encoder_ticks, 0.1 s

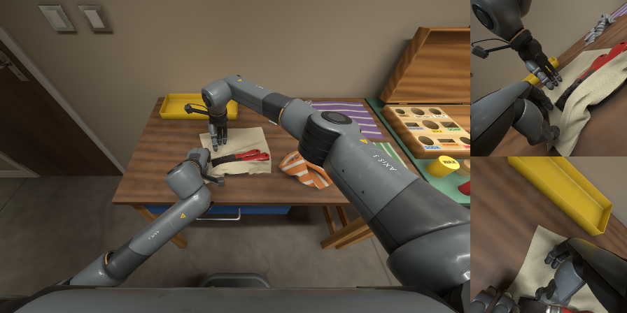R joints 77 11 -69 37 -107 76 -140, 604 76 880, -49 0 -87, 87 0 -49, 50, tips 16 13 124, 26 78 124, 6 80 125, -16 80 121. L joints 2 30 -42 123 -18 -70 55, 502 109 874, 25 0 -97, -97 -1 -25, 33, tips 17 -23 124, 26 -72 125, 6 -73 125, -15 -73 121. Torso joints 668. Base. Head 0 52. Camera 124 0 1416, 62 0 -79, 0 -100 0
2928,2176,1265,2472,826,2916,459,50,16,13,124,26,78,124,6,80,125,-16,80,121,2067,2384,1568,3446,1846,1255,2672,33,17,-23,124,26,-72,125,6,-73,125,-15,-73,121,668,0,0,2048,2049,2640

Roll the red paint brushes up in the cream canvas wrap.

2928,2171,1266,2462,827,2916,454,52,17,14,124,27,83,125,6,80,125,-16,80,121,2043,2392,1564,3469,1842,1247,2671,39,16,-17,124,26,-72,125,6,-72,125,-14,-73,121,667,0,0,2048,2051,2639
